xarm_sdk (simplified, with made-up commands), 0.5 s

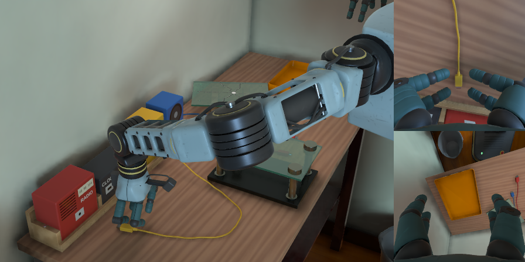R 363 -392 1078, 0 0 -100, 0 100 0, 112, tips 19 -66 131, 19 66 131, -19 66 131, -19 -66 131. L 365 508 816, -1 -2 -100, -50 87 -1, 28, tips 19 22 109, 19 -22 109, -19 -22 109, -19 22 109. Base. Camera -352 1058 1599, 60 -61 -52, -71 -70 1
right.set_servo_cartesian([362.6, -392.0, 1078.1, -180.0, -0.1, 179.9])
right.set_gripper_position(850)
right.move_thumb(18.6, -65.9, 131.1)
right.move_index(18.6, 65.7, 131.2)
right.move_middle(-18.6, 65.7, 131.2)
right.move_ring(-18.6, -65.7, 131.2)
left.set_servo_cartesian([365.3, 508.1, 815.6, -179.4, -1.2, -150.1])
left.set_gripper_position(211)
left.move_thumb(18.6, 22.0, 109.4)
left.move_index(18.6, -22.0, 109.4)
left.move_middle(-18.6, -21.8, 109.1)
left.move_ring(-18.6, 21.9, 108.6)
base.move(0.0, 0.0, 0.0)

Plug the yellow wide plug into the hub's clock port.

right.set_servo_cartesian([362.8, -391.9, 1078.1, -179.9, 0.0, 179.9])
left.set_servo_cartesian([366.7, 507.2, 798.5, -179.9, -1.3, -150.1])
left.move_index(18.6, -22.1, 109.3)
left.move_middle(-18.6, -21.9, 108.5)
left.move_ring(-18.6, 22.1, 108.8)
base.move(0.2, 0.0, 0.0)
